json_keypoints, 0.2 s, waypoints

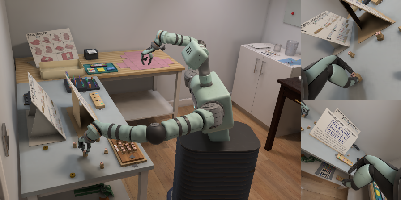R 398 -400 303, 0 0 -100, 100 0 0, 10, tips 13 23 104, 13 55 105, 5 36 62. L 719 197 34, 1 0 -100, -80 60 -1, 3, tips 13 -28 104, 13 -50 105, 5 -36 58. Base. Camera 504 1485 970, -7 -89 -44, -100 5 5
{"right": {"points": [397.9, -399.3, 423.3, 383.1, -399.6, 303.3, 413.4, -399.6, 303.3], "thumb": [13.1, 22.9, 104.3], "index": [12.5, 55.4, 105.3], "middle": [5.4, 36.2, 62.3]}, "left": {"points": [718.4, 197.7, 154.3, 709.9, 204.2, 34.2, 728.1, 190.5, 34.4], "thumb": [13.0, -27.8, 104.4], "index": [13.2, -50.2, 105.5], "middle": [5.2, -36.4, 58.0]}, "base": [0.0, 0.0, 0.000]}

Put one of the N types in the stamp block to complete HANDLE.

{"right": {"points": [397.5, -399.3, 423.5, 382.6, -399.6, 303.5, 413.3, -399.7, 303.6], "thumb": [13.1, 22.7, 104.3], "index": [12.4, 55.1, 105.3], "middle": [5.3, 36.4, 61.9]}, "left": {"points": [710.7, 195.7, 186.2, 704.2, 200.6, 66.1, 720.6, 189.1, 66.4], "thumb": [13.7, -34.2, 102.6], "index": [14.0, -45.2, 104.1], "middle": [5.1, -36.3, 56.9]}, "base": [-0.1, 0.0, 0.000]}
